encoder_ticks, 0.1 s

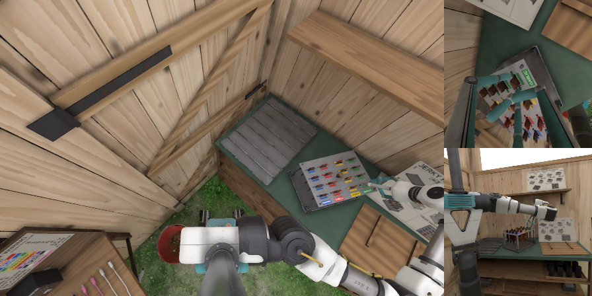R joints 117 127 -98 89 -90 88 8, 237 -708 189, 37 7 -93, -66 72 -21, 52, tips 0 -27 200, -38 -22 122, -23 13 199. Torso joints 443. Base. Camera 35 -14 1085, 42 0 -91, -1 -100 -1
3382,3491,928,3055,1024,3046,2142,52,0,-27,200,-38,-22,122,-23,13,199,443,0,0,2048

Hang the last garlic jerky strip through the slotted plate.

3370,3482,960,3058,1032,3068,2152,51,0,-26,200,-38,-22,122,-22,13,200,443,0,0,2048
